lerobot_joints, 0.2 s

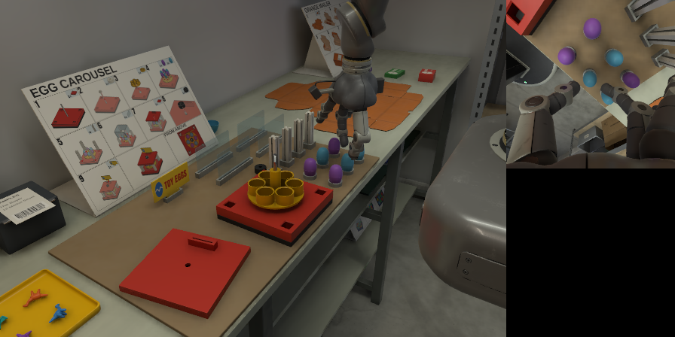R joints 41 38 1 113 -9 31 -4, 444 -327 884, 3 -3 -100, 72 -69 4, 36, tips 0 -31 176, 30 125 157, 0 29 178, -30 123 159. Torso joints 820. Base. Camera 87 510 1314, 53 -70 -48, -81 -59 -4
{"j1.pos": 41.0, "j2.pos": 38.0, "j3.pos": 0.7, "j4.pos": 113.2, "j5.pos": -8.7, "j6.pos": 30.7, "j7.pos": -3.7, "grip.pos": 24, "thumb_x.pos": 0.0, "thumb_y.pos": -30.7, "thumb_z.pos": 175.6, "index_x.pos": 30.3, "index_y.pos": 124.9, "index_z.pos": 156.7, "middle_x.pos": 0.0, "middle_y.pos": 28.8, "middle_z.pos": 178.1, "ring_x.pos": -30.3, "ring_y.pos": 122.9, "ring_z.pos": 158.7, "t1.pos": 820.4, "forward.pos": 0.0, "left.pos": 0.0, "turn_left.pos": 0.0}

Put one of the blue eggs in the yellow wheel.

{"j1.pos": 40.9, "j2.pos": 40.1, "j3.pos": 0.6, "j4.pos": 112.9, "j5.pos": -8.2, "j6.pos": 28.7, "j7.pos": -3.1, "grip.pos": 24, "thumb_x.pos": 0.0, "thumb_y.pos": -31.6, "thumb_z.pos": 175.5, "index_x.pos": 30.3, "index_y.pos": 125.3, "index_z.pos": 156.7, "middle_x.pos": 0.0, "middle_y.pos": 28.3, "middle_z.pos": 178.0, "ring_x.pos": -30.3, "ring_y.pos": 124.9, "ring_z.pos": 156.7, "t1.pos": 820.3, "forward.pos": 0.0, "left.pos": 0.0, "turn_left.pos": 0.0}
